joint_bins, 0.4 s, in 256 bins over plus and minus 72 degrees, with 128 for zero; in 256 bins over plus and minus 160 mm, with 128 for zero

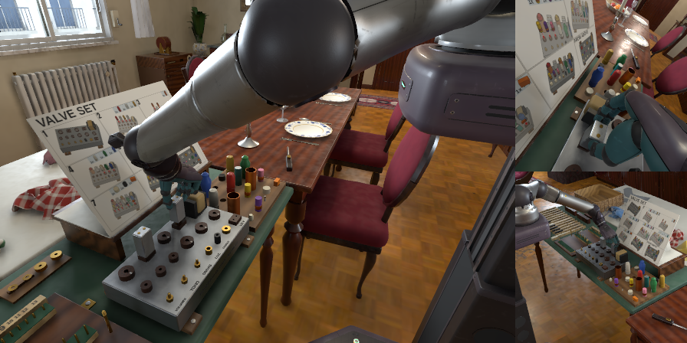R joints -54 104 -61 67 47 46 106, 597 75 143, 18 1 -98, 0 -100 -1, 28, tips 15 25 124, 23 67 126, 7 68 126, -10 43 56, -22 42 51. Torso joints 963. Base. Camera 183 541 558, 34 -81 -49, -92 -40 2

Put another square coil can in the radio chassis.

128 129 128 127 128 128 129 36 127 122 129 129 131 128 128 130 128 128 127 130 129 127 130 128 128 128 128
